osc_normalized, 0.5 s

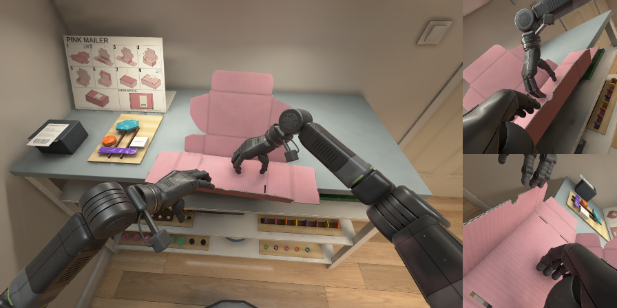R 517 -43 878, 1 1 -100, 2 100 1, 60, tips 15 9 125, 21 84 125, 4 84 126, -13 85 122, -27 87 109. L 360 106 937, 22 -19 -96, -75 59 -30, 96, tips 15 9 124, 21 -101 125, 4 -102 125, -13 -103 122, -27 -99 105. Base. Head 2 45. Camera 81 5 1409, 69 2 -72, 4 -100 0

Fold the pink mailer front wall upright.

[0.002, -0.001, -0.001, 0.000, 0.000, 0.000, -0.35, 0.000, 0.000, 0.000, 0.000, 0.000, 0.000, -0.006, 0.002, 0.005, 0.000, 0.000, 0.000, 0.000, 0.000, 0.000, 0.169, -0.078, 0.067, 0.075, 0.115, 0.183, -0.72, 0.001, -0.062, 0.007, -0.001, 0.043, 0.006, 0.000, 0.029, 0.000, 0.001, 0.044, 0.000, 0.003, 0.029, 0.015, 0.000, 0.000, 0.000, 0.000, 0.000]
